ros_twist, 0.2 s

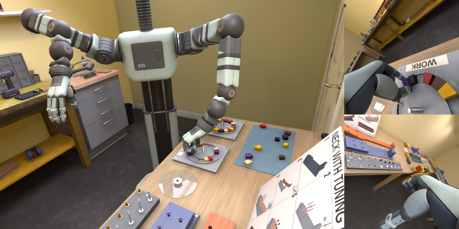R 519 -233 272, 0 0 -100, 100 0 0, 81, tips 13 -10 103, 18 89 104, 3 90 105, -11 90 102. L 443 154 25, 2 -3 -100, -16 99 -3, 5, tips 14 -28 104, 14 -54 105, 5 -37 53, -9 -36 47. Base. Camera 1124 117 526, -90 -3 -43, 1 100 -9

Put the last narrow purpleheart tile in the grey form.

right_twist: {linear: {x: 0.000, y: 0.000, z: 0.000}, angular: {x: 0.00, y: 0.00, z: 0.00}}
right_gripper: {position: 0.081}
right_thumb: {thumb_x: 0.000, thumb_y: 0.000, thumb_z: 0.000}
right_index: {index_x: 0.000, index_y: 0.000, index_z: 0.000}
right_middle: {middle_x: 0.000, middle_y: 0.000, middle_z: 0.000}
right_ring: {ring_x: 0.000, ring_y: 0.000, ring_z: 0.000}
left_twist: {linear: {x: 0.000, y: 0.000, z: 0.000}, angular: {x: 0.00, y: 0.00, z: 0.00}}
left_gripper: {position: 0.000}
left_thumb: {thumb_x: 0.001, thumb_y: 0.016, thumb_z: 0.007}
left_index: {index_x: -0.004, index_y: -0.017, index_z: 0.006}
left_middle: {middle_x: 0.000, middle_y: 0.000, middle_z: 0.000}
left_ring: {ring_x: 0.000, ring_y: 0.000, ring_z: 0.000}
cmd_vel: {linear: {x: 0.000, y: 0.000}, angular: {z: 0.00}}
